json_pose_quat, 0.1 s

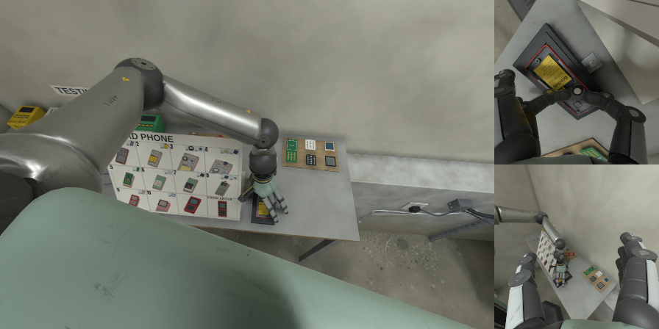R 400 -292 553, 42 90 -15, 91 -42 2, 126, tips 0 -75 145, 23 74 147, 0 74 147, -23 74 147. L 410 66 22, -4 -6 -100, 52 85 -7, 18, tips 0 20 128, 23 -93 136, 0 -16 131, -23 -93 136. Base. Head 19 60. Camera 117 19 754, 47 16 -87, 32 -95 0
{"right": {"position": [0.400, -0.292, 0.553], "rotation": [0.346, -0.636, -0.413, -0.552], "gripper": 0.126, "thumb": [0.000, -0.075, 0.145], "index": [0.023, 0.074, 0.147], "middle": [0.000, 0.074, 0.147], "ring": [-0.023, 0.074, 0.147]}, "left": {"position": [0.410, 0.066, 0.022], "rotation": [0.009, -0.272, -0.962, 0.033], "gripper": 0.018, "thumb": [0.000, 0.020, 0.128], "index": [0.023, -0.093, 0.136], "middle": [0.000, -0.016, 0.131], "ring": [-0.023, -0.093, 0.136]}, "base": [0.000, 0.000, 0.000], "head": [0.330, 1.046]}

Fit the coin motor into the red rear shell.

{"right": {"rotation": [0.346, -0.636, -0.414, -0.552]}, "left": {"position": [0.411, 0.066, 0.027], "gripper": 0.020, "thumb": [0.000, 0.020, 0.129], "index": [0.023, -0.093, 0.137], "middle": [0.000, -0.018, 0.131], "ring": [-0.023, -0.093, 0.137]}}
